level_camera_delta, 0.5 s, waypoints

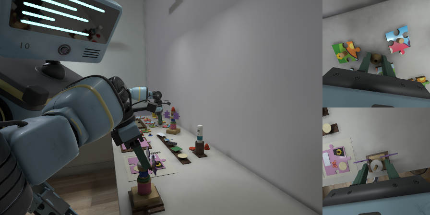R -55 229 470, 36 93 11, 30 0 -95, 47. L -11 336 1315, 14 99 -1, -16 1 -99, 31. Base. Camera 359, 0 17 99, 100 2 0

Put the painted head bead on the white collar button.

R487462487500501501500 L497459489500500500495 B500500500
